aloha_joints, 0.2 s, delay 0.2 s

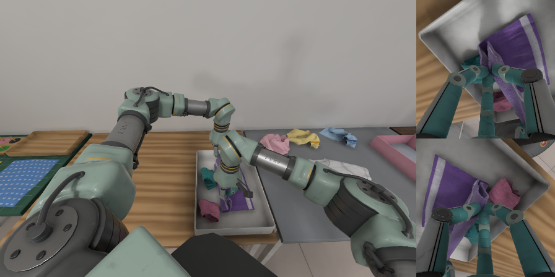R joints 79 -16 -90 78 -134 108 108, 387 200 913, -2 3 -100, -67 74 3, 3, tips 0 -18 146, 7 0 147, -2 -2 146. L joints 92 48 -106 86 -115 92 -38, 540 335 914, -2 2 -100, 67 -74 -3, 4, tips 0 19 145, 5 0 146, -5 1 146. Torso joints 395. Base. Head 37 39. Camera 95 55 1441, 61 47 -63, 61 -80 0
[1.612, 0.829, -1.858, 1.493, -2.012, 1.609, -0.661, 0.03, 0.000, 0.019, 0.145, 0.005, 0.000, 0.146, -0.005, 0.001, 0.146, 1.385, -0.277, -1.579, 1.365, -2.340, 1.878, 1.877, 0.02, 0.000, -0.018, 0.146, 0.007, 0.000, 0.147, -0.002, -0.002, 0.146, 0.395, 0.000, 0.000, 0.000, 0.650, 0.682]

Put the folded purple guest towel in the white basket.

[1.588, 0.862, -1.843, 1.516, -2.009, 1.568, -0.654, 0.11, 0.000, 0.006, 0.138, -0.018, 0.011, 0.129, 0.017, 0.010, 0.130, 1.379, -0.303, -1.602, 1.354, -2.359, 1.879, 1.898, 0.11, 0.000, -0.002, 0.138, -0.018, -0.010, 0.130, 0.021, -0.012, 0.129, 0.395, 0.000, 0.000, 0.000, 0.649, 0.682]
